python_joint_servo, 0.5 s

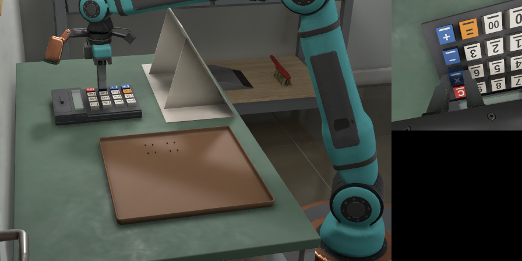R joints 27 14 91 0 75 -30, 716 -335 58, 0 0 -100, -4 100 0, 22. Base. Camera 821 1364 791, -19 -86 -46, -98 21 2
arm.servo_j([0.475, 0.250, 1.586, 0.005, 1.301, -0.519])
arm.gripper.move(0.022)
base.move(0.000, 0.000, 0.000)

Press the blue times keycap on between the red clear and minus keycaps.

arm.servo_j([0.475, 0.251, 1.593, 0.005, 1.292, -0.519])
arm.gripper.move(0.000)
